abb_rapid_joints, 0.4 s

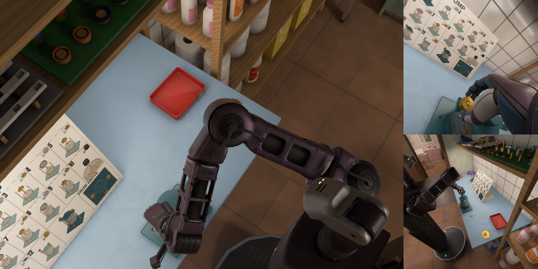R joints 115 -11 -114 109 77 -81 135, 393 131 170, 0 0 -100, 97 -24 0, 27, tips 13 19 105, 20 58 105, 6 59 105, -9 34 56, -18 33 50. Torso joints 680. Base. Camera 160 277 1305, 24 -33 -91, -81 -59 1
MoveAbsJ [114.8,-11.4,-114.0,108.9,76.7,-80.8,135.3], vmax, fine, tool0;
g_MoveTo 27.1;
Set_thumb [13.1,18.7,104.7];
Set_index [19.7,58.3,105.4];
Set_middle [5.6,58.5,105.4];
Set_ring [-8.6,33.7,55.8];
Set_little [-18.3,32.7,50.0];
Set_torso [679.9];
Set_base [0.0,0.0,0.0];

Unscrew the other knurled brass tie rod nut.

g_MoveTo 21.1;
Set_thumb [13.0,19.2,104.1];
Set_index [19.7,53.2,105.4];
Set_middle [5.6,49.9,105.4];
Set_ring [-8.7,33.8,55.8];
Set_little [-18.0,32.7,50.0];
